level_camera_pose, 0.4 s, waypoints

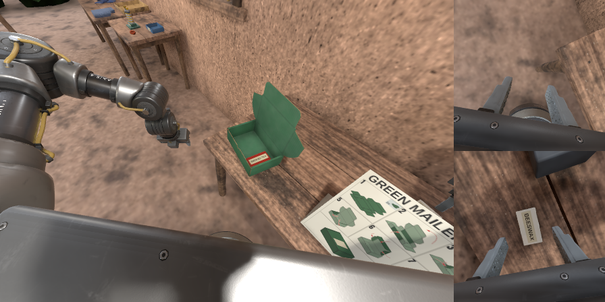R 789 556 163, 10 97 -22, -91 0 -41, 72. L -201 537 419, 1 93 36, 100 -1 -1, 54. Base. Head 8 55. Camera 649, 0 82 57, 100 0 0
R697639291510597478409500459072 L450634355501593536600499499054 B500500500 E500500

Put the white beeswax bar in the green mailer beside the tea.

R698650289510597479409500459066 E499500
